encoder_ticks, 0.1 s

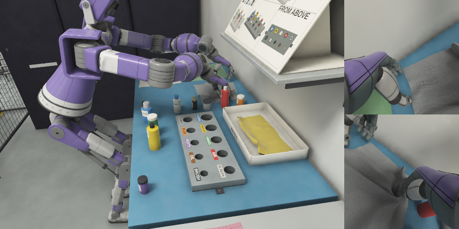R joints 112 34 -96 91 -134 62 -110, 626 -102 15, 0 0 -100, 100 1 0, 0, tips 9 62 118, 22 56 124, 4 75 124, -13 65 122. L joints 98 16 -61 63 37 -71 42, 700 82 31, -5 0 -100, -100 -2 5, 62, tips 14 -9 125, 21 -85 125, 4 -88 125, -12 -85 122. Torso joints 358. Base. Camera 326 -1164 597, 5 85 -52, 99 -11 -8
3317,2434,958,3081,527,2752,793,0,9,62,118,22,56,124,4,75,124,-13,65,122,3160,2232,1348,2762,2472,1239,2529,62,14,-9,125,21,-85,125,4,-88,125,-12,-85,122,358,0,0,2048

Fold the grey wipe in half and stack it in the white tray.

3316,2433,958,3080,527,2751,793,0,18,75,112,21,45,120,4,72,124,-13,65,122,3146,2260,1350,2841,2458,1213,2558,60,15,-10,124,21,-85,125,4,-85,126,-12,-85,122,358,0,0,2048
